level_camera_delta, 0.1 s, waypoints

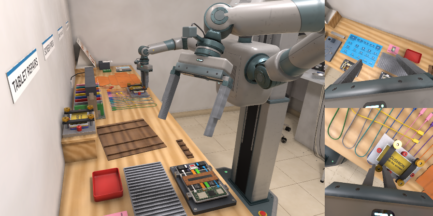R -127 543 1725, 0 100 0, -70 0 71, 26. L 56 258 526, -32 88 -36, -75 0 66, 128. Base. Camera 1361, 0 39 92, 100 -1 0

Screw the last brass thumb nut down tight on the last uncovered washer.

R500500500500520500510 L500500499 B500500500
